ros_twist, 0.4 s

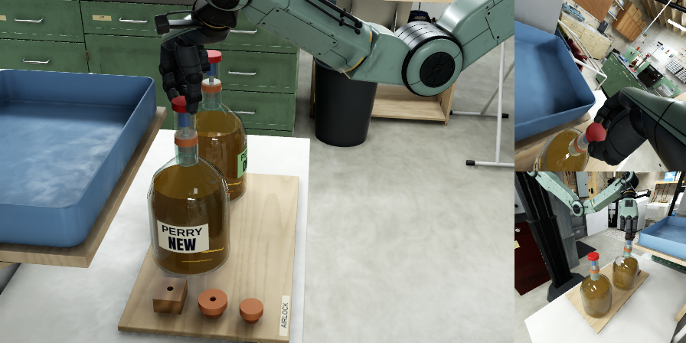R 790 56 361, 2 -2 -100, 51 -86 3, 36, tips 20 27 148, 31 83 150, 8 82 150, -13 51 67. Base. Camera 649 986 780, 1 -85 -52, -100 -3 2

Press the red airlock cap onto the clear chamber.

twist: {linear: {x: 0.000, y: 0.000, z: -0.035}, angular: {x: 0.00, y: 0.00, z: 0.00}}
gripper: {position: 0.021}
thumb: {thumb_x: 0.000, thumb_y: 0.000, thumb_z: 0.000}
index: {index_x: 0.000, index_y: 0.000, index_z: 0.000}
middle: {middle_x: 0.000, middle_y: 0.000, middle_z: 0.000}
ring: {ring_x: 0.000, ring_y: 0.000, ring_z: 0.000}
cmd_vel: {linear: {x: 0.000, y: 0.000}, angular: {z: 0.000}}
